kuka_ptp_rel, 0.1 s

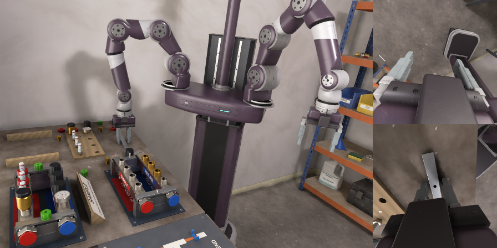R joints 58 34 48 111 -1 -13 79, 180 -377 14, 0 0 -100, -70 72 0, 34. L joints 52 5 26 119 0 30 -52, 241 416 227, 0 0 -100, 0 -100 0, 94. Torso joints 768. Base. Camera 1235 276 600, -88 -30 -36, -35 93 10

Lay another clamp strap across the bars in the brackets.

R: PTP_REL {A1 -0.01, A2 -0.08, A3 0.13, A4 0.07, A5 0.37, A6 -0.31, A7 -0.34}
